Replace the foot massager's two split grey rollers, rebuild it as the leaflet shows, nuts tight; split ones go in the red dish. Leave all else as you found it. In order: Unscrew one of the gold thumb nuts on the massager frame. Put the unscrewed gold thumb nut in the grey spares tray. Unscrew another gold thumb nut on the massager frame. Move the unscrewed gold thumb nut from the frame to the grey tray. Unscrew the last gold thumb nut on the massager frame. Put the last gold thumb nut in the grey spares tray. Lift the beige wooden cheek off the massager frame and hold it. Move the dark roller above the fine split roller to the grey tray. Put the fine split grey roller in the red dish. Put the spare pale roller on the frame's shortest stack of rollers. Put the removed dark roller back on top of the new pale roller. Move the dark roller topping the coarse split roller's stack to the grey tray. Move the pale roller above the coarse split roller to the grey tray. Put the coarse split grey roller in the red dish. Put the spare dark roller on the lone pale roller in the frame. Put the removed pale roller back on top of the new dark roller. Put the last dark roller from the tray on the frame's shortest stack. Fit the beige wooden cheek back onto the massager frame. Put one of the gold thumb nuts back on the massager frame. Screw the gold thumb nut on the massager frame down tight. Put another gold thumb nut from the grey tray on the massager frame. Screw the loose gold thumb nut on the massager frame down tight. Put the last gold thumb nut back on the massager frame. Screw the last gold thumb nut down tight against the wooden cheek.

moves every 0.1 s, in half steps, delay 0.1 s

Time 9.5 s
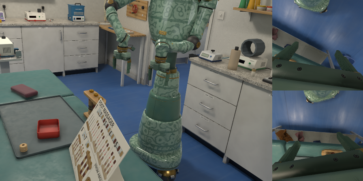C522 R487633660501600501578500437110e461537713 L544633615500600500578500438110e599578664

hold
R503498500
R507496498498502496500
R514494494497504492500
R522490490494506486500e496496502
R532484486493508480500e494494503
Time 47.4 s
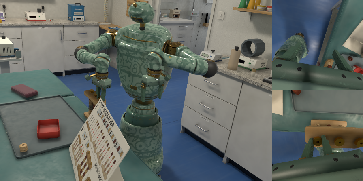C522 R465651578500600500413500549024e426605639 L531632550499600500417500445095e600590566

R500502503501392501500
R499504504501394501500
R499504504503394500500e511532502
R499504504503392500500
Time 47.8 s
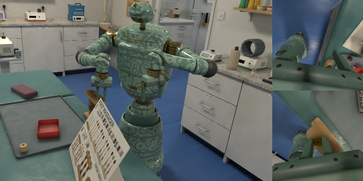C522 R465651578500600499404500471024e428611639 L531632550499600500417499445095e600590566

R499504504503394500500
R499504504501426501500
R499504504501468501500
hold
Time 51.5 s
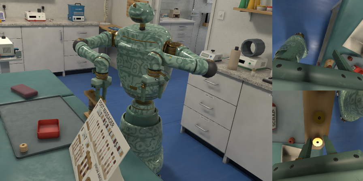C522 R465652579500600500578500562035e424589638 L530632550500600500417500445095e600591566

R500498500499606499500
R500498500499606499500
R499498501500608500500
R501498501500606500500
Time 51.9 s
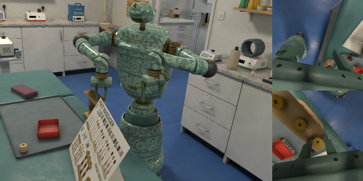C522 R465652578500600500599500486035e425583637 L530632550500600500417500445095e600591566

R501498501497606500500
R500498500497606500500
R500498500500606500500
R501498501500590500500
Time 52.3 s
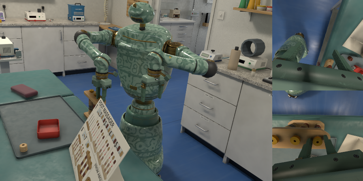C522 R465652578500600500559500419035e427576637 L530632550500600500417500445095e600591566

R501498501499550499500
hold
R499498501
R499498501500500500486
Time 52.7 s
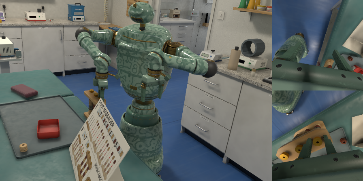C522 R465652579500600500530500405035e427575637 L530632550500600500417500445095e600591566

hold
hold
hold
R500498500500482500494
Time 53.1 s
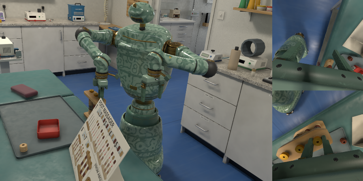C522 R465652579500600500530500405026e427575637 L531632550499600500417500445095e600591566

R501498501501442501500
R501500501501408501500
R501500501500394500500
R500500503500392500500
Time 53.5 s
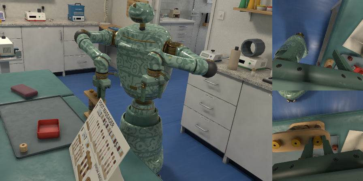C522 R465652579500600499578500438026e425580637 L530632550499600500417500445095e600591566

R500500503501394501500
R500500503503394500500
R501500501503394500500
R501500501501392501500
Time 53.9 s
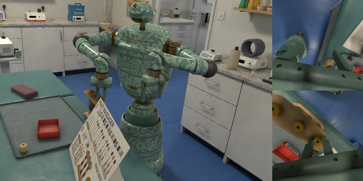C522 R465651578500600500599500513026e424587638 L531632550499600500417500445095e600591566

R500500503500394500500
R500502503501394499500
R500502503501392501500
R500502503501392501500
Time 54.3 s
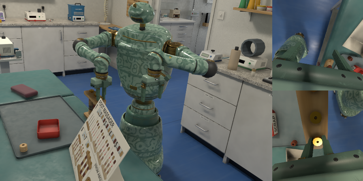C522 R465651578500600500559500581026e423593638 L531632550499600500417500445095e600591566

R500502503503394500500
R500502503503394500500
R500502503501392501500
R500502503500392500500
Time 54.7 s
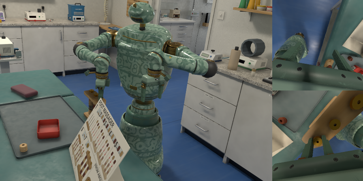C522 R465651578500600500483500598026e424599638 L531632550499600500417500445095e600591566

R500502503503394500500
R500502503503394500500
R500502503503392500500
R500502503501392501500
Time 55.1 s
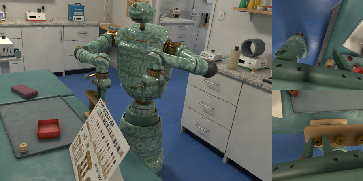C522 R465651578500600500417500555026e425604639 L531632550499600500417500445095e600591566

R500504503500394500500
R500504503501394501500
R500504503503394500500
R500504503503392500500
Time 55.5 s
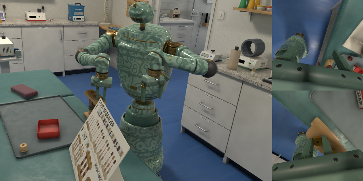C522 R465651578500600500402500479026e427610639 L531632550499600500417499445095e600591566

R500504503500392500500
R500504503500410500500e513530504
R500504503501450501500
hold
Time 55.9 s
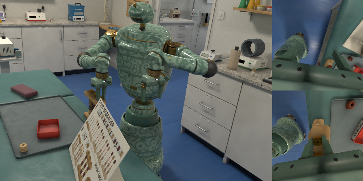C522 R465651578500600499433499426026e430614639 L531632550499600500417500445095e600591566

hold
R500500500500500500500
hold
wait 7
R500500500500500500510
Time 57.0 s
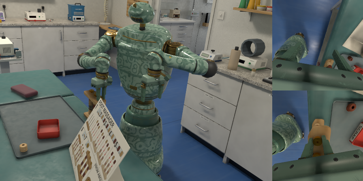C522 R465651578500600500433499426026e430614639 L531632550499600500417500445095e600590566

hold
hold
R501498501
R500498503500520500500
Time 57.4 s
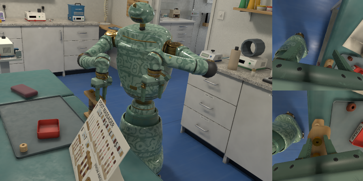C522 R465651578500600500433499426036e430614639 L530632550499600500417500445095e600591566

R500502503500564500500
R500502503500596500500
R500500503497606500500
R500498503497606500500
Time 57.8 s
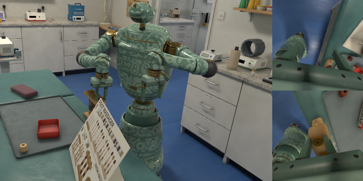C522 R465652578499600500403499478036e427610639 L531632550499600500417500445095e600590566

R501498501499606499500
R500498500500608500500
R499498501500608500500e494478497
R499498501499606501500
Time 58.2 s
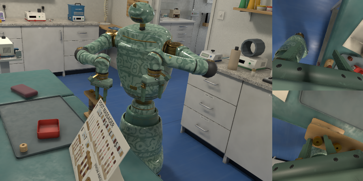C522 R465652579500600500416500555036e425604639 L531632550499600500417500445095e600590566

R500498500497606500500
R501498501499606499500
R501498501500608500500
R500498500500606500500
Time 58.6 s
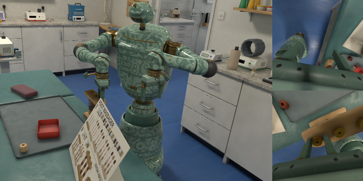C522 R465652579500600500482500598036e424598638 L530632550500600500417500445095e600590566

R500498500500606500500
R500498503500606500500
R501498501497606500500
R500498500497606500500
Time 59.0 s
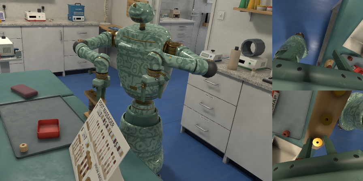C522 R465652579500600500558500581036e423592638 L530632550500600500417500445095e600590566

R500498500500608500500
R501496501500606500500
R501496501500606500500
R500498500499606499500
